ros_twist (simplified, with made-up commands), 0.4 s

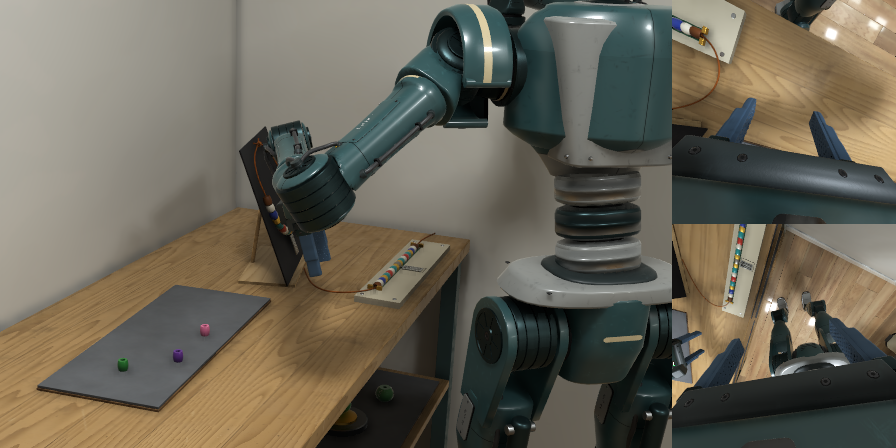R 284 49 361, 0 0 -100, 0 -100 0, 110. L 193 391 107, -11 -24 -96, -91 41 0, 69. Base. Camera -1216 732 601, 93 -24 -28, -24 -97 4

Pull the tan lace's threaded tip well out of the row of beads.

finished: true
